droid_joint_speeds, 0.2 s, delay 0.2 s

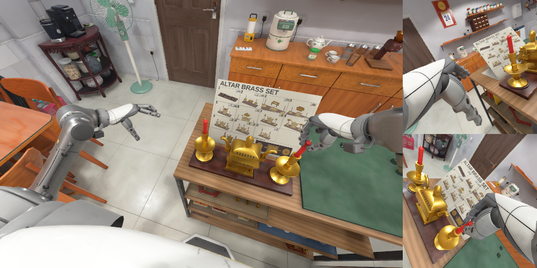R joints 118 80 -142 144 23 -34 92, 496 -204 254, 3 0 -100, 87 49 3, 7, tips 17 39 134, 25 60 135, 7 64 135, -11 46 60. L joints -13 40 19 137 68 -64 3, 469 361 178, 25 -38 -89, -88 30 -38, 104, tips 9 10 133, 25 -112 135, 6 -113 135, -11 -113 131. Torso joints 799. Base. Camera 126 23 653, 60 19 -77, 30 -95 0

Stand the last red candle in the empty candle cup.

[-0.18, 0.02, 0.16, 0.01, 0.00, -0.07, -0.05, 1.00, 0.000, 0.000, 0.000, 0.000, 0.000, 0.000, 0.000, 0.000, 0.000, 0.000, 0.000, 0.000, 0.00, 0.00, 0.01, 0.00, 0.01, 0.00, 0.00, 0.00, 0.000, 0.000, 0.000, 0.000, 0.000, 0.000, 0.000, 0.000, 0.000, 0.000, 0.000, 0.000, -0.003, 0.000, 0.000, 0.00]
